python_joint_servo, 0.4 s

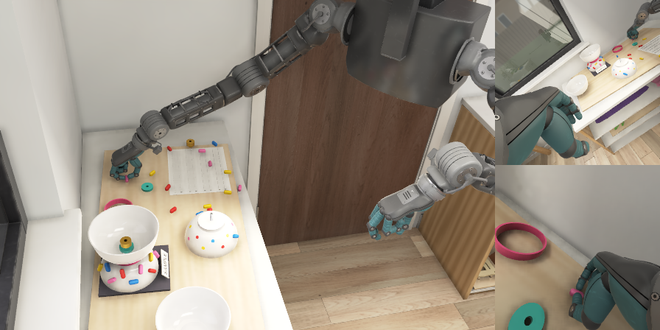R joints 22 35 -2 53 18 -45 26, 580 -617 20, 1 -2 -100, 80 -60 2, 0, tips 18 35 106, 19 56 107, 6 43 68, -10 41 60. L joints 32 51 -22 115 66 -79 -2, 518 242 313, 0 0 -100, -77 64 0, 40, tips 15 -19 125, 23 -74 125, 6 -74 125, -10 -40 66. Torso joints 458. Base. Camera 1408 492 1183, -62 -46 -63, -62 78 4
right.servo_j([0.382, 0.617, -0.035, 0.931, 0.314, -0.782, 0.446])
right.gripper.move(0.000)
right.move_thumb(0.018, 0.035, 0.106)
right.move_index(0.019, 0.056, 0.107)
right.move_middle(0.006, 0.043, 0.068)
right.move_ring(-0.010, 0.041, 0.060)
left.servo_j([0.554, 0.896, -0.391, 2.011, 1.159, -1.377, -0.040])
left.gripper.move(0.040)
left.move_thumb(0.015, -0.019, 0.125)
left.move_index(0.023, -0.074, 0.125)
left.move_middle(0.006, -0.074, 0.125)
left.move_ring(-0.010, -0.040, 0.066)
torso.move(0.458)
base.move(0.000, 0.000, 0.000)

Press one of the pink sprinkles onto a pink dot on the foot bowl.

right.servo_j([0.210, 0.633, 0.003, 1.272, 0.238, -0.900, 0.580])
right.move_thumb(0.017, 0.037, 0.105)
right.move_index(0.019, 0.054, 0.107)
right.move_middle(0.006, 0.044, 0.066)
right.move_ring(-0.010, 0.041, 0.058)
left.servo_j([0.552, 0.897, -0.390, 2.011, 1.160, -1.377, -0.041])
left.move_thumb(0.015, -0.019, 0.124)
left.move_middle(0.006, -0.075, 0.125)
